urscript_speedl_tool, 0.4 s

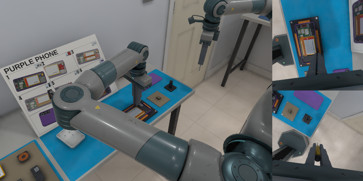R 321 546 848, 0 100 0, 41 0 91, 14. L 6 658 675, 0 100 -1, -68 1 73, 3. Base. Camera 1545, 0 66 75, 100 0 0

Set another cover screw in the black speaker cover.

speedl(in_tool([0.000, -0.001, 0.000, 0.00, 0.00, 0.00]), a=5) # right
rq_move(255) # right
speedl(in_tool([-0.002, -0.001, 0.001, 0.00, 0.00, 0.00]), a=5) # left
rq_move(244) # left
set_base([0.000, 0.000, 0.000])
